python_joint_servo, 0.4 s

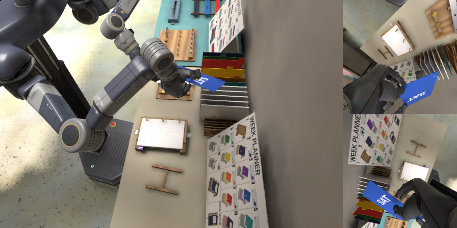R joints 21 89 -59 71 86 -97 153, 579 -22 374, 24 82 -51, -8 -51 -86, 18, tips 15 30 124, 23 62 125, 6 63 125, -10 40 66, -22 39 59. L joints 22 110 -87 116 62 -76 -56, 484 15 362, 97 9 -21, 14 49 86, 0, tips 15 -41 124, 25 -52 125, 4 -52 125, -10 -43 56, -22 -41 51. Torso joints 629. Base. Camera 694 -528 956, -19 52 -84, 96 28 -5
right.servo_j([0.371, 1.548, -1.036, 1.243, 1.493, -1.693, 2.662])
right.gripper.move(0.018)
right.move_thumb(0.015, 0.030, 0.124)
right.move_index(0.023, 0.062, 0.125)
right.move_middle(0.006, 0.063, 0.125)
right.move_ring(-0.010, 0.040, 0.066)
right.move_little(-0.022, 0.039, 0.059)
left.servo_j([0.379, 1.913, -1.518, 2.021, 1.089, -1.327, -0.977])
left.gripper.move(0.000)
left.move_thumb(0.015, -0.041, 0.124)
left.move_index(0.025, -0.052, 0.125)
left.move_middle(0.004, -0.052, 0.125)
left.move_ring(-0.010, -0.043, 0.056)
left.move_little(-0.022, -0.041, 0.051)
torso.move(0.629)
base.move(0.000, 0.000, 0.000)

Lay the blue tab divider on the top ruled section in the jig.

right.servo_j([0.359, 1.542, -1.042, 1.240, 1.484, -1.684, 2.668])
right.gripper.move(0.007)
right.move_thumb(0.015, 0.034, 0.124)
right.move_index(0.024, 0.055, 0.125)
right.move_middle(0.006, 0.056, 0.125)
right.move_ring(-0.010, 0.041, 0.065)
right.move_little(-0.021, 0.039, 0.060)
left.servo_j([0.379, 1.914, -1.518, 2.022, 1.087, -1.328, -0.975])
left.move_thumb(0.016, -0.069, 0.110)
left.move_index(0.021, -0.040, 0.119)
left.move_middle(0.005, -0.038, 0.117)
left.move_ring(-0.011, -0.042, 0.056)
left.move_little(-0.021, -0.041, 0.051)
